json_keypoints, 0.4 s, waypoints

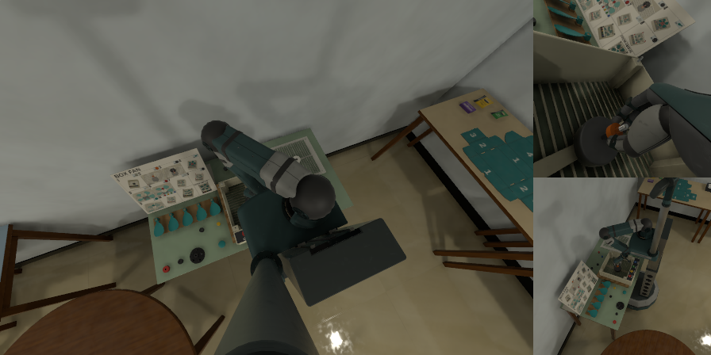R 257 137 822, 0 0 -100, 85 52 0, 14, tips 15 31 124, 24 61 125, 6 59 125. Base. Camera -8 152 1791, 34 -13 -93, -37 -93 0
{"arm": {"points": [256.9, 137.2, 942.5, 242.5, 128.3, 822.5, 271.9, 146.1, 822.5], "thumb": [14.7, 30.6, 124.4], "index": [24.2, 61.0, 125.5], "middle": [5.9, 58.8, 125.0]}, "base": [0.0, 0.0, 0.000]}

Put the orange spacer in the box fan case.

{"arm": {"points": [256.7, 136.9, 914.4, 248.3, 131.6, 794.4, 265.7, 142.2, 794.5], "thumb": [16.8, 45.3, 119.9], "index": [22.2, 51.8, 122.1], "middle": [5.8, 53.7, 122.6]}, "base": [-0.1, 0.0, 0.000]}
